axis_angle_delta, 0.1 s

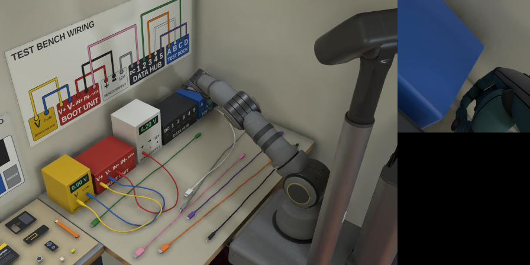R 570 -290 35, 2 -3 -100, 1 -100 3, 0, tips 14 34 90, 16 45 92, 5 37 53. Base. Camera -228 869 995, 48 -64 -61, -79 -61 2

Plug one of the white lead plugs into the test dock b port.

position: 0.6 0.3 0.0; rotation: 0.02 -0.83 0.56 0.2; thumb: 0.5 2.1 -1.7; index: 0.5 -2.0 -1.7; middle: 0.0 0.0 0.0
base: 0.0 0.0 0.0
